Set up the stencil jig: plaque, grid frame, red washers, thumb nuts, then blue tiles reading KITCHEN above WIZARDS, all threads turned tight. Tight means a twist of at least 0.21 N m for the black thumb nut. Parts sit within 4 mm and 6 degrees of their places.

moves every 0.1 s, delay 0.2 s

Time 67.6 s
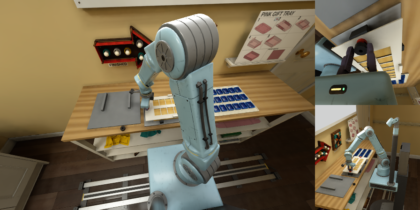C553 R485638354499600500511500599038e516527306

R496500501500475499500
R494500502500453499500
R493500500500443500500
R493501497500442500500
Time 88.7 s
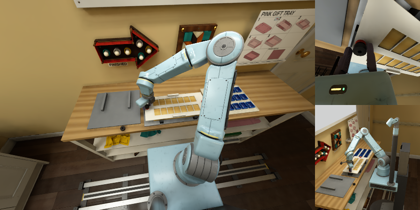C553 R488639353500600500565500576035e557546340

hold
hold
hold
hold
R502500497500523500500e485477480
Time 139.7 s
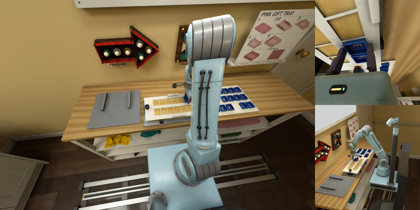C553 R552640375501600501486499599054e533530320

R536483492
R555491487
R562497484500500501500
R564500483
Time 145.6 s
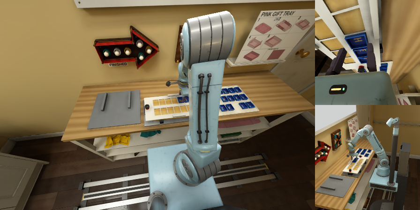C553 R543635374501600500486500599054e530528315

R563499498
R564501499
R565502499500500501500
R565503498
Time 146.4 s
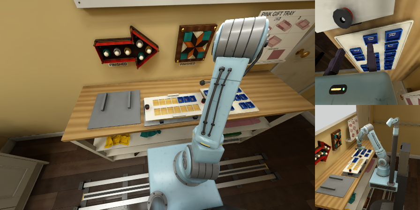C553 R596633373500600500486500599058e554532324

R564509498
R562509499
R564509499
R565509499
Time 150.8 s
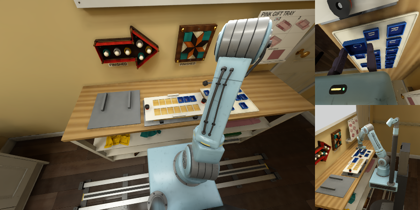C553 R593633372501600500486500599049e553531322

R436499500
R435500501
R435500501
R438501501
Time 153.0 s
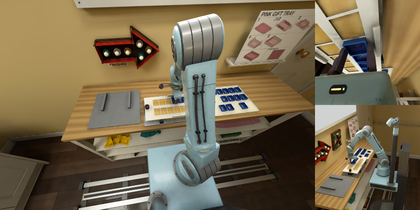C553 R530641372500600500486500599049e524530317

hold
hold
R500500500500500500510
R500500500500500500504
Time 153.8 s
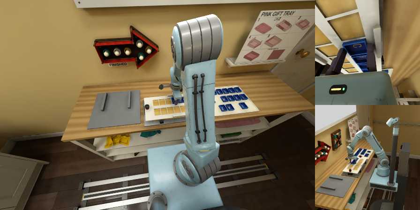C553 R530641372500600500486500599054e524530317

R512476505500500500504
R534482512
R552491518
R560497520
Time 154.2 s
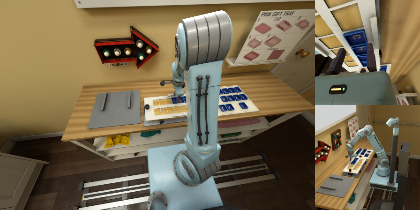C553 R537633375500600500486500599058e528528314

R561500520
R563501521
R562500521
R561501521
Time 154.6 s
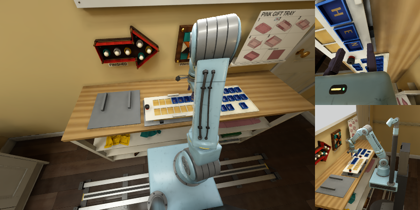C553 R560632382500600500486500599058e535530321

R561504521
R562507521
R561510521
R561514520
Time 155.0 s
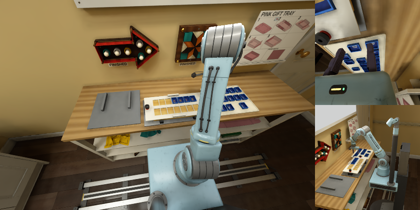C553 R589634393500600500486500599058e552540335

R559516520
R556516519
R546517516
R527518509
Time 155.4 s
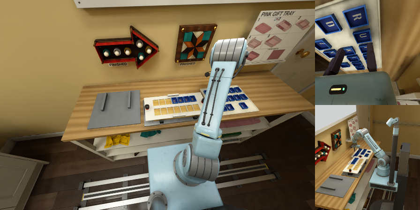C553 R615640402500600500486500599058e568554345

R512514504
R503507502
hold
hold
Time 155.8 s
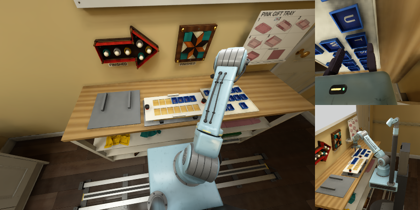C553 R623646404500600500486500599058e574561348

hold
R500506500
R500512500501501500500
R499514500
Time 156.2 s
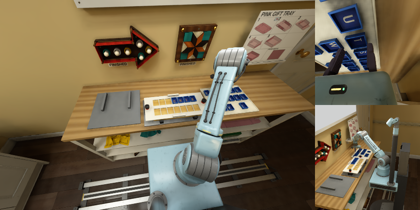C553 R623647404500600500486500599058e574561349

R499512500500500500489
R499507500
R500503500
hold
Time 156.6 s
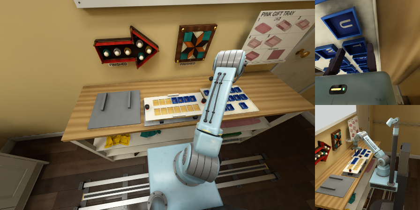C553 R623652404500600501486499599050e574563350

R500498500
R499486500500500500496
R494474498
R476469492
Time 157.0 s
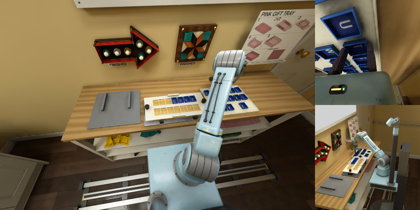C553 R622650404500600501487499599050e574562349

R457473486
R445477483
R442482481
R440486481
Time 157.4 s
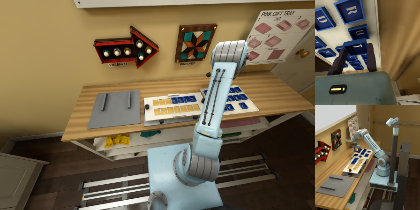C553 R607638399500600501487499599049e562548342

R439489481
R438493480
R438496480
R437498480
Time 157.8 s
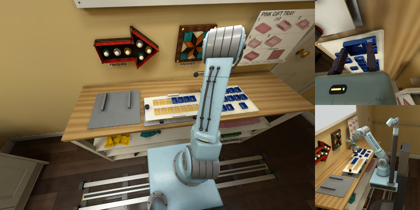C553 R584633392500600501487499599049e550539334

R437499480
R437500480
R439500481
R438500480
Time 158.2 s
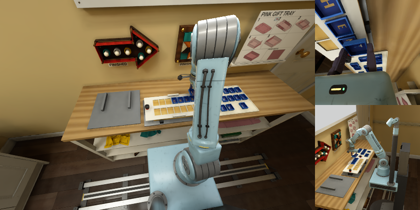C553 R557632383500600501487499599049e537531323

R439500480
R444503482
R453507486
R471514491
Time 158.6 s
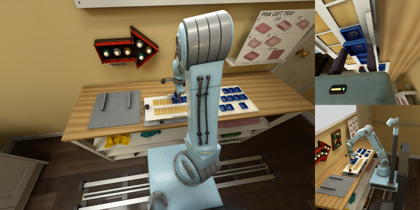C553 R530632374500600501487499599049e526528313

R487518496
R497512499
hold
hold
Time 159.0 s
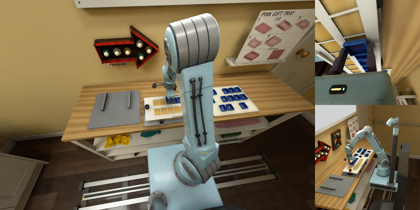C553 R519638370500600500487500599049e520529313

hold
R500502500
R499503500
R499505501
R500505500
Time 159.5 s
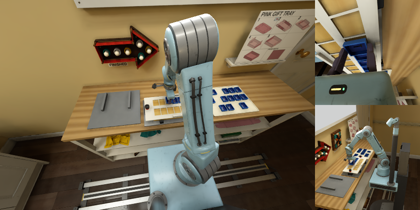C553 R519639371500600500486500599049e520529313

R500505500
R500504500
R500503500
hold
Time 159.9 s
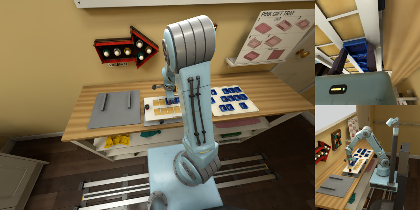C553 R519641371500600500486500599049e519530315

hold
R500500500
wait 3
R500500500500500500510
R500500500500500500504
hold
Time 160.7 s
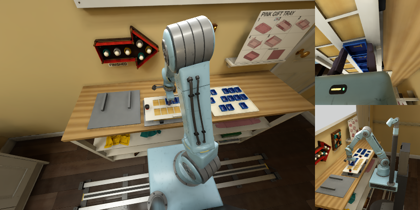C553 R519641370500600500486500599049e519530315

hold
R500496501
R500485501
R508477504500501500504
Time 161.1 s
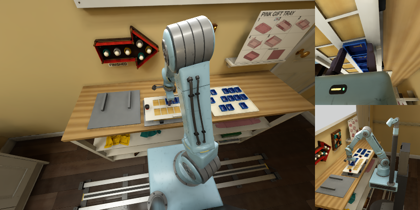C553 R519641371500600500486500599054e519530315

R527480508
R545487513500500500500
R555494516
R559499517
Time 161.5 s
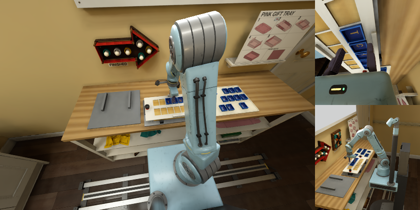C553 R530633374500600501487500599058e525528313

R560501517
R560500516
R562500517
R561500517
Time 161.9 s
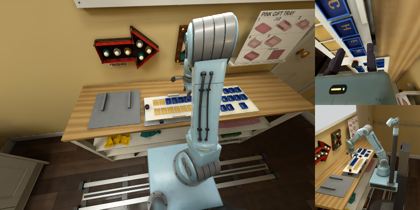C553 R555632381500600500487500599058e535530321

R560501517
R559502517
R560504517
R559505516
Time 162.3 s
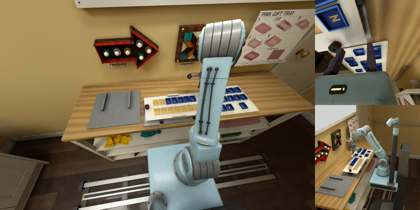C553 R579633388500600500487500599058e544534328

R559507516
R559509517
R559510517
R559510517
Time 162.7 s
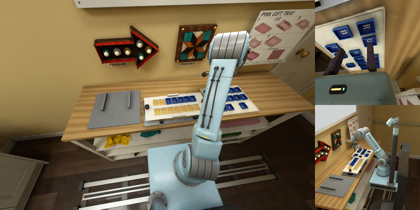C553 R608636396500600500487500599058e562547340

R560511517
R557511516
R552510515
R544509513
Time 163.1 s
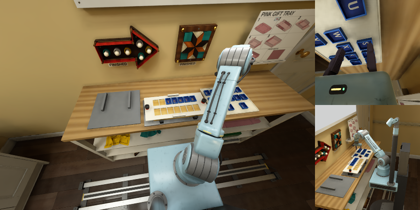C553 R630640403500600500487500599058e576558346

R531511509
R517514505
R506509503
hold
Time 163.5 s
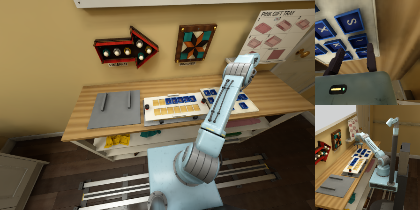C553 R647644407500600500487500599058e591575349

hold
R500500500
R500501500
R500506500500499500500
R500512500
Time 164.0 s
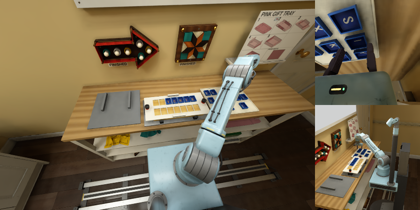C553 R648646408500600501487499599058e592578350

R500514500
R500511500500499500489
R500507499
hold
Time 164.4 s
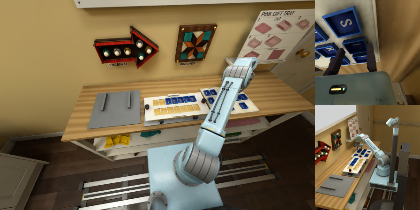C553 R648651408500600501486499599057e593580351

hold
R500498500
R500487500500500500496
R495476499
R478474494
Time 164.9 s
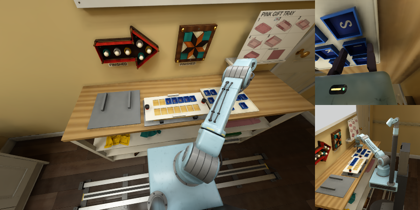C553 R648651408500600501485499599050e593580351

R459478489
R446482486
R443488484499501500500
R441490484
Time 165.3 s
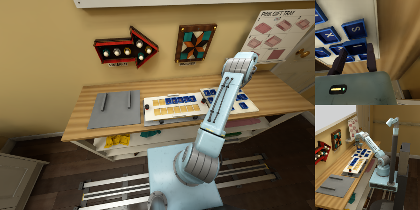C553 R636640404500600501485499599049e580562347

R439489484
R439489483
R442491484
R440492484
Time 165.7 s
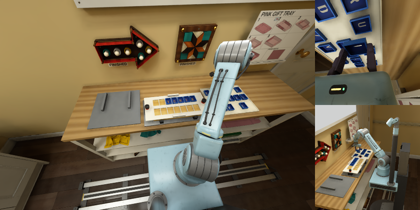C553 R613636398500600501486499599049e566549342

R440494484
R440496484
R440498484
R440499484
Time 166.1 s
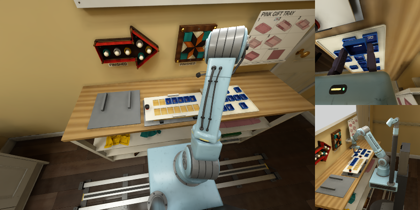C553 R588633391500600500486500599049e550538333

R441499485
R441499485
R439500483
R439500483
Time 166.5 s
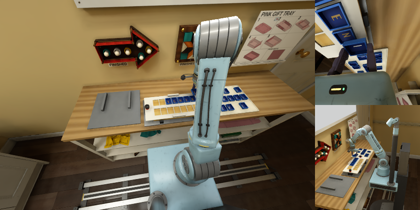C553 R562632384500600500486500599049e538532323

R441500484
R440500484
R440500484
R445503485
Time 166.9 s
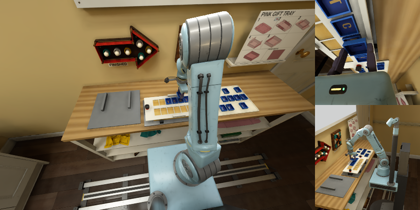C553 R536632377500600500486500599049e527528315

R455507488
R470513493
R486517497
R498513499
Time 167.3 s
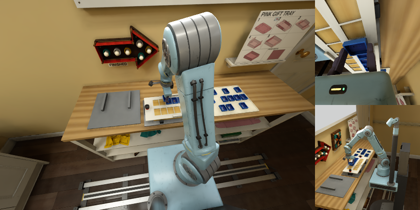C553 R510634370500600500486500599049e516529310

R500505499
R500500500
hold
hold
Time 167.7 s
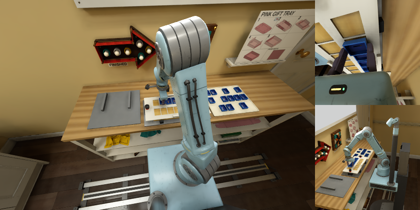C553 R509639369500600500486500599049e515530312

R501501500
R500503500
R500504500
R500503500
